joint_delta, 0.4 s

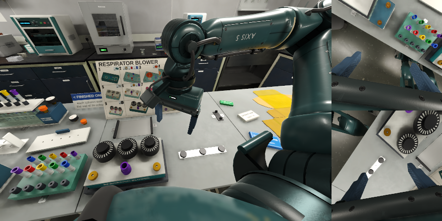R joints 128 49 -102 133 -60 86 133, 294 -156 229, 0 1 -100, 80 60 1, 90. L joints -7 115 18 103 116 -93 20, 373 424 265, 0 0 -100, 0 -100 0, 110. Torso joints 389. Base. Head -26 41. Camera 105 -37 474, 68 -33 -66, -43 -90 0

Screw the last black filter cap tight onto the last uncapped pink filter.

done
